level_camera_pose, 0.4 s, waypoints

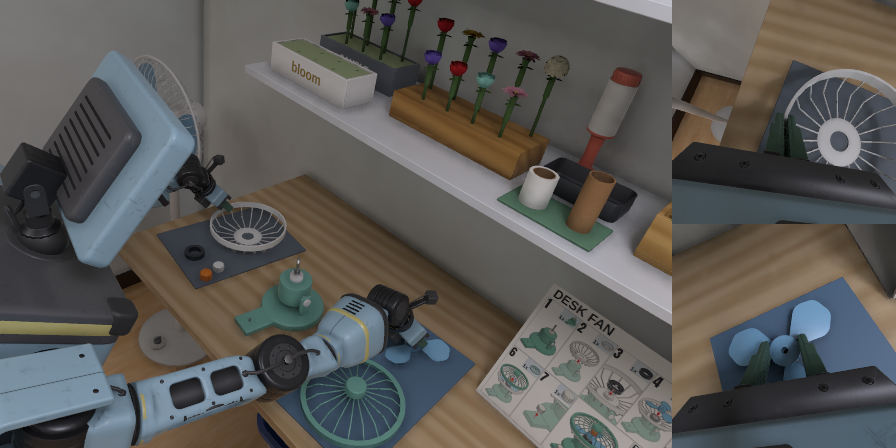R 329 931 884, 52 78 35, 56 0 -83, 39. L -190 916 1308, 43 78 45, 72 0 -69, 3. Base. Camera 967, 8 58 81, 99 -14 0
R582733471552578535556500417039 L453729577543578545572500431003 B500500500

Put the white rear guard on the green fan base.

R582733471552578535556500417000 L453726577543579545571501430000
